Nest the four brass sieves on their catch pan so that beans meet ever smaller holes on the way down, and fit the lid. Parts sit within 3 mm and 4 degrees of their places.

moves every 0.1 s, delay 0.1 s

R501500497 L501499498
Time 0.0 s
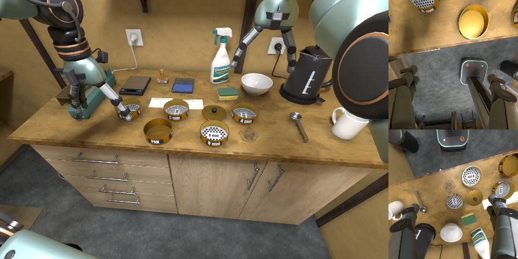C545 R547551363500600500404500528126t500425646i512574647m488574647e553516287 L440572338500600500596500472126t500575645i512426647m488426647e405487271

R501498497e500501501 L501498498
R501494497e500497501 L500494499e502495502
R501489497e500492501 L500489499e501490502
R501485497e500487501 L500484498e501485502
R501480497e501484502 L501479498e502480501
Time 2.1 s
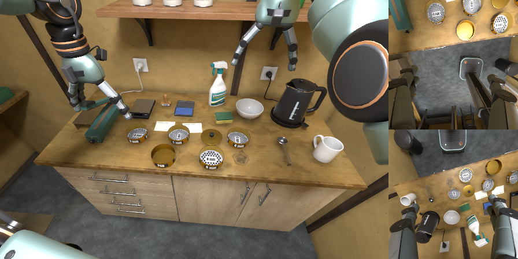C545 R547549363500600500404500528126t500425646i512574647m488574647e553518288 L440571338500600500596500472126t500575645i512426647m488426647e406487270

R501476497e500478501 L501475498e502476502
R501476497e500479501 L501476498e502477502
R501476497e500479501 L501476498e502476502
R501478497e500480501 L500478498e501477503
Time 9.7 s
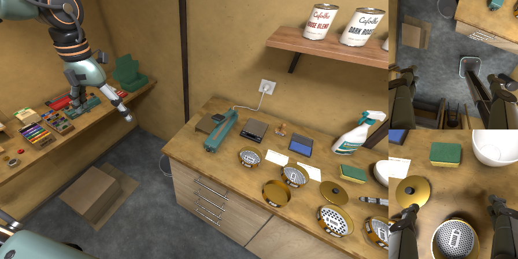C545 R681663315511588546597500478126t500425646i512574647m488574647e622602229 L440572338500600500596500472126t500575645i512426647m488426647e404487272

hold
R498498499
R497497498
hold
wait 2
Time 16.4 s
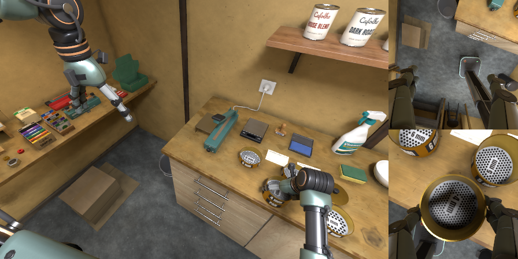C545 R590669331502594534600500494103t500438646i512558647m488558647e567630236 L440573338500600500596500472126t500575645i512426647m488426647e405487272

hold
Rt500505501i500496501m500496501
Rt500501500i500500501m500500501
R501499499t500498500i500502500m500502500
R501496499t500497500i500502500m500502500
R501486499t500496500i500503500m500503500
R502475500t500493500i500508500m500508500
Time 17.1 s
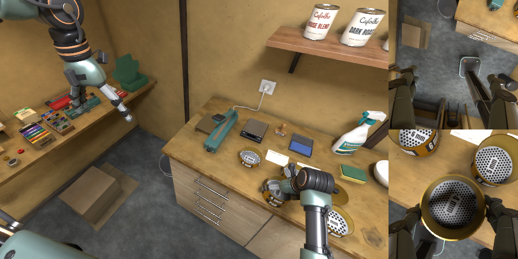C545 R590669331502594534600500494108t500435646i512561647m488561647e567630236 L440573338500600500596500472126t500575645i512426647m488426647e405487272

R510473507t500493501i500512500m500511500
R521478515t500493500i500510500m500510500
R533489524t500495500
R543498530t500497499
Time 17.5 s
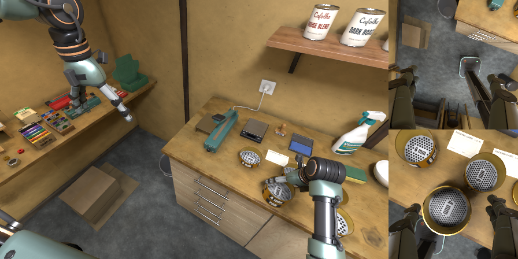C545 R596659336502594534600500494126t500427646i512573647m488573647e572628241 L440572338500600500596500472126t500575645i512426647m488426647e405487272

R546506532
R544510531
R534514524
R523515516
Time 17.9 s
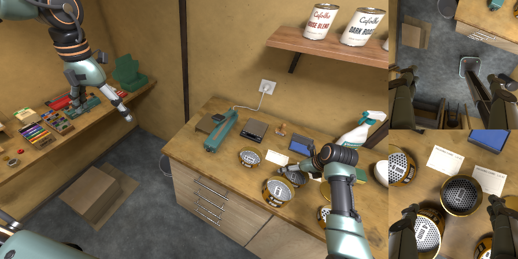C545 R613662349502594533600500494126t500425646i512574647m488574647e585619253 L440572338500600500596500472126t500575645i512426647m488426647e404487271

R511511507
hold
hold
hold
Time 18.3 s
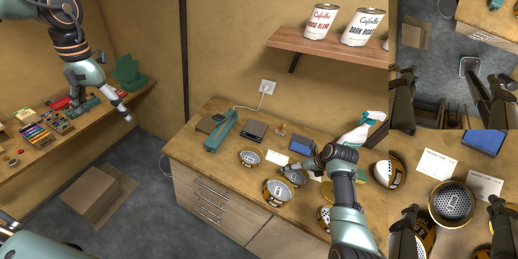C545 R618666352502594534600500494126t500425645i512574647m488574647e588615258 L440572338500600500596500472126t500575645i512426647m488426647e404488271

hold
hold
R500499500
R500499500
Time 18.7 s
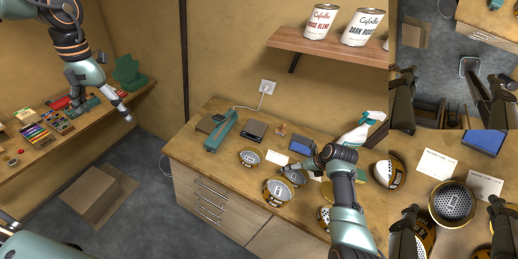C545 R617666352502594534600500494126t500425645i512574647m488574647e588615258 L440572338500600500596500472126t500575645i512426647m488426647e404487271

hold
hold
R500513499t500504500i500496500m500496500
R500525499t500512500i500488500m500488500
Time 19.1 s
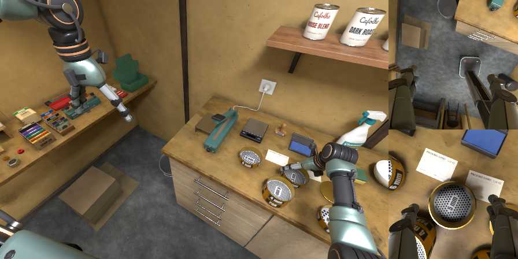C545 R618667353502594534600500494126t500425645i512574647m488574647e588615258 L440572338500600500596500472126t500575645i512426647m488426647e405488271

R499527498t500512500
R500519498t500510500i500490499m500490499
R500509498t500507499i500491499m500491499
Rt500497501i500502500m500501500
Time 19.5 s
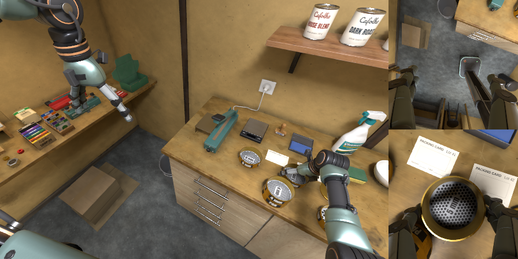C545 R617677352502594534600500494106t500437646i512560647m488561647e587615259 L440572338500600500596500472126t500575645i512426647m488426647e404487271

Rt500501502i500500501m500499501
R500499499t500506503i500497502m500496502
R500498499t500513501i500489501m500489501
R500494499
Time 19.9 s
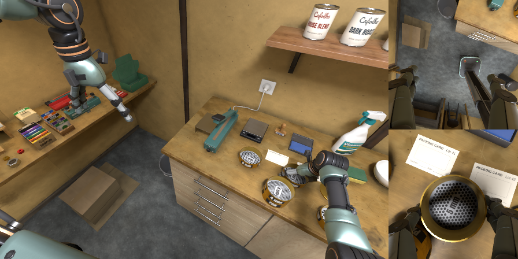C545 R617677353502594534600500494104t500438647i512560648m488560647e587615259 L440572338500600500596500472126t500575645i512426647m488426647e405488271

R500485499
R500473499
R495462495
R489455490
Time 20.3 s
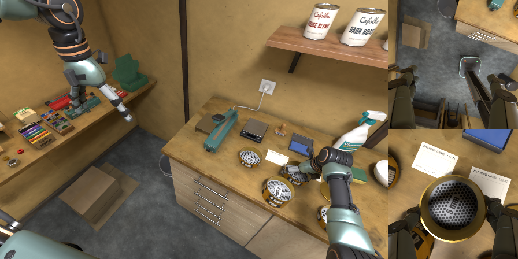C545 R617670352502594534600500494103t500438646i512559647m488559647e587616258 L440572338500600500596500472126t500575645i512426647m488426647e404487271

R480458483
R472464478
R464473473
R462481471
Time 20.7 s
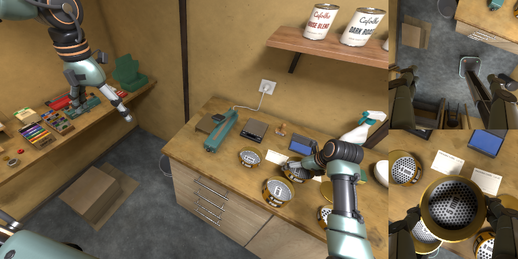C545 R608654345502594534600500494103t500439646i512559647m488559647e585620253 L440572338500600500596500472126t500575645i512426647m488426647e404488271

R461491470
R463499472
R472509479
R484515487
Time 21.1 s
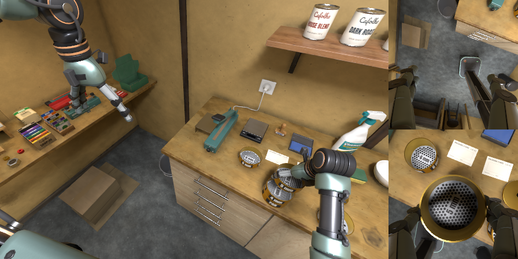C545 R593651334502594534600500494103t500438646i512559647m488559647e574627244 L440572338500600500596500472126t500575645i512426647m488426647e405487272

R493512493
hold
hold
hold
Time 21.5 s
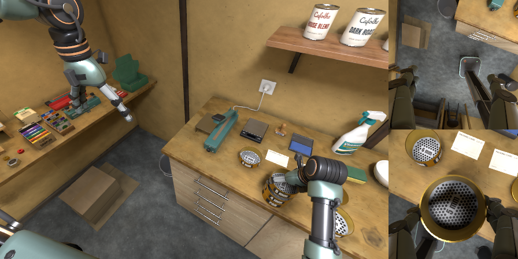C545 R590655331502594534600500494103t500438646i512559647m488559647e569629240 L440573338500600500596500472126t500575645i512426647m488426647e405487272

hold
hold
hold
hold
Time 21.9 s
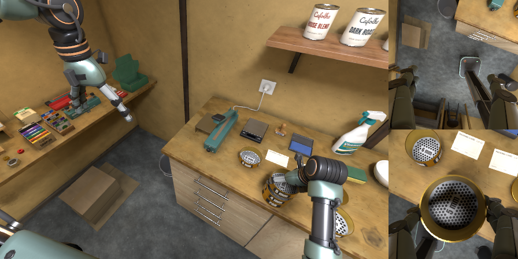C545 R590655331502594534600500494103t500438646i512559647m488559647e569629240 L440572338500600500596500472126t500575645i512426647m488426647e405487272

hold
R500504498
R499509498499500500500
R499510498
R500507499
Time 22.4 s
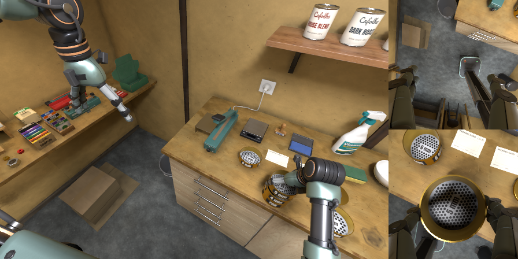C545 R590658331502594533600500494103t500438646i512559647m488559647e568629240 L440572338500600500596500472126t500575645i512426647m488426647e405487272

R500506499
R500505498
R500504498
R501503499
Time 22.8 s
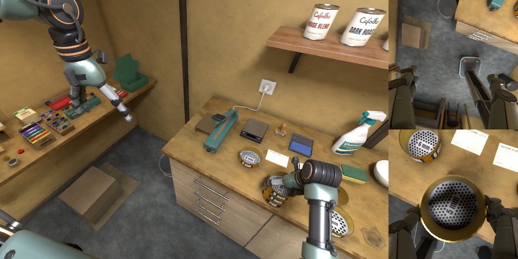C545 R590661331502594533600500494103t500438646i512559647m488559647e568629239 L440573338500600500596500472126t500575645i512426647m488426647e405487272

hold
R500500499
hold
hold
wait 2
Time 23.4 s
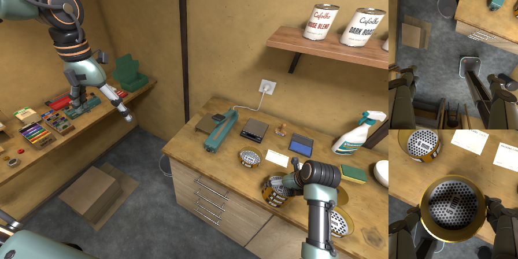C545 R590661331502594533600500494103t500439646i512559647m488559647e568629239 L440573338500600500596500472126t500575645i512426647m488426647e405487272

hold
Rt500508502i500494501m500493501
Rt500503500i500498500m500498500
R501499499t500499500i500501500m500501500
R501496499t500498500i500502500m500502500
R501487499t500497500i500503500m500503500
R500476500t500496500i500504500m500504500
R498473505501498500500t500489500i500512500m500512500
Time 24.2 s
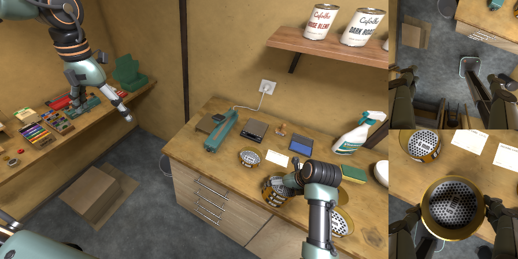C545 R590658331502594533600500494109t500435646i512561647m488562647e568629240 L440573338500600500596500472126t500575645i512426647m488426647e405487272

R495476513502496500500t500491500
R490489526503493500500t500493500i500508500m500508500
R485503538503491500500
R484513543504491500500i500501500
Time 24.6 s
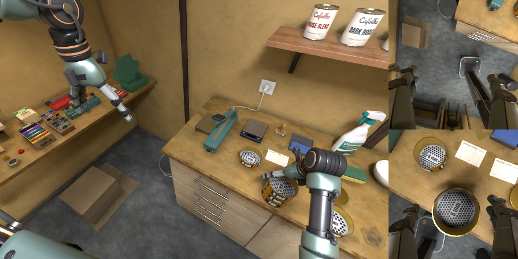C545 R587651338500593536600500500126t500425646i512573647m488573647e567627246 L440572338500600500596500472126t500575645i512426647m488426647e405487272

R483516544504491500500
R483519544505490501500
R484519544505490501500
R485519543505491501500
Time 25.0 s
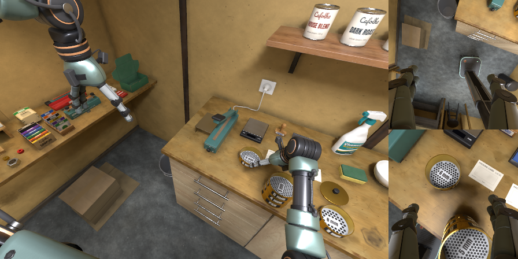C545 R580658356495592540599500514126t500424646i512574647m488574647e564621257 L440573338500600500596500472126t500575645i512426647m488426647e405487271

R485518543505491501500
R487515536504492501500
R490510527503494501500
R494504514
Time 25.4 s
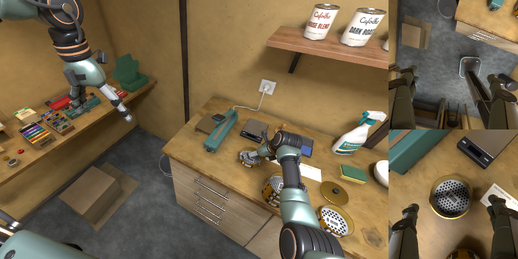C545 R573665374488589543597500526126t500424646i512574647m488574647e565612270 L440573338500600500596500472126t500575645i512426647m488426647e405487271

R498500503501499500500
hold
R501499498501500500500
R502499498
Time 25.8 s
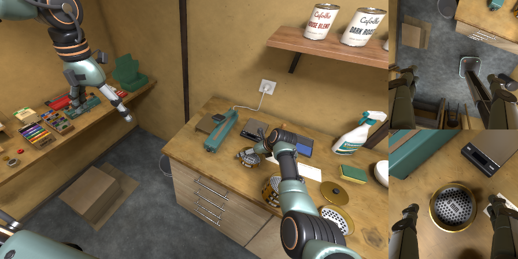C545 R572666378486589544596500529126t500424646i512574647m488574647e565609273 L440572338500600500596500472126t500575645i512426647m488426647e405488271

hold
R501501499t500505500i500496500m500496500
R500513499t500513500i500488500m500488500
R500524498
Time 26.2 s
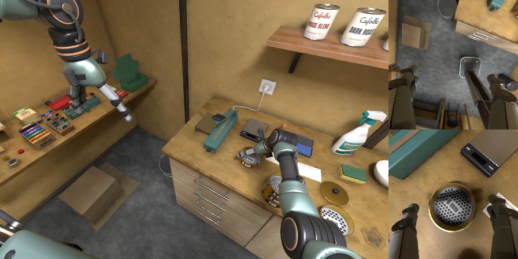C545 R572667378486588545596500529126t500427646i512571647m488571647e566608273 L440573338500600500596500472126t500575645i512426647m488426647e405487271

R501526497t500509499i500490499m500490499
R501517498t500507499i500490499m500490499
R501508499t500497500i500501500m500501500
Rt500501502i500500501m500500501
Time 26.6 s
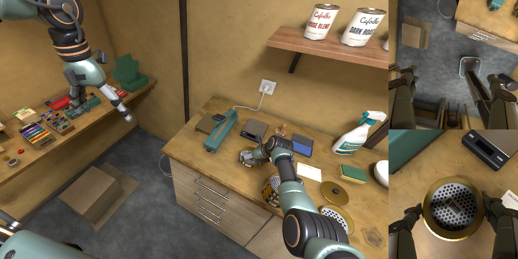C545 R572676378486588545596500529105t500437645i512559647m488559646e567607274 L440572338500600500596500472126t500575645i512426647m488426647e405487271

R500501498t500507503i500497502m500497502
Rt500513502i500489501m500489501
R500497498
R500494498
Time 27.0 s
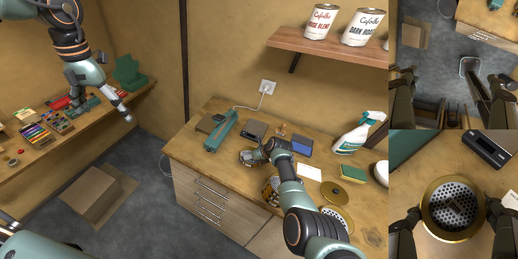C545 R572677378486588545596500529104t500438647i512559647m488559647e567607275 L440573338500600500596500472126t500575645i512426647m488426647e405488271

R500482498
R501469497t500511501
R503456491
R506449483
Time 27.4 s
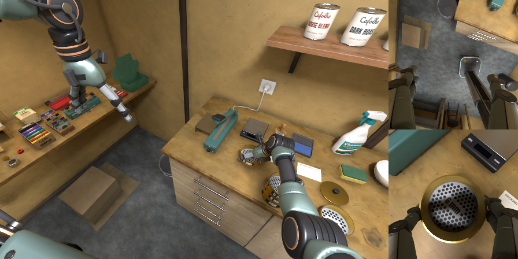C545 R572671377486588545596500529103t500438646i512558647m488558647e566609273 L440573338500600500596500472126t500575645i512426647m488426647e404487271

R510450473
R514456466
R516464459
R519470454
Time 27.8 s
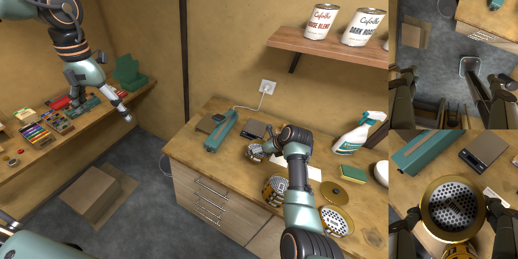C545 R576652368487588545596500529103t500438646i512558647m488559647e565616265 L440573338500600500596500472126t500575645i512426647m488426647e405488271

R520478450
R521484448
R521493446
R520502449
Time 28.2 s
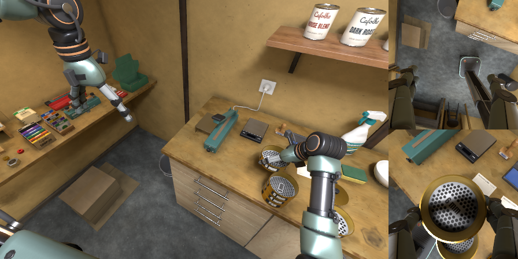C545 R583642348487588545596500529103t500438646i512558647m488559647e572623252 L440573338500600500596500472126t500575645i512426647m488426647e405488271

R516511459
R510515474
R505512487
hold
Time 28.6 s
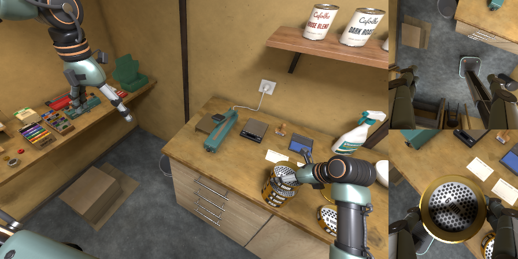C545 R590645332486588545596500529103t500438646i512558647m488559647e581628236 L440572338500600500596500472126t500575645i512426647m488426647e404488272

hold
hold
R499504498
R499509497500500499500
